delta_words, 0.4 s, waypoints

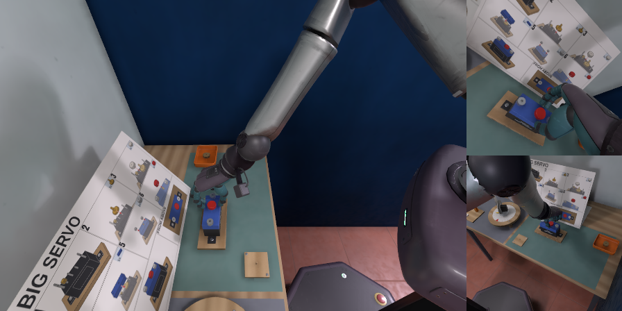R -76 522 356, 0 100 0, -100 0 1, 35, tips 15 22 124, 23 72 126, 7 72 125, -10 40 61, -22 41 55. Base. Camera 616, -2 69 73, 100 3 0

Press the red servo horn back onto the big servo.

R right 6 up 12 tipaway 0 close 1t500501500i500499500m500500500r500500503l501499504 B500500500
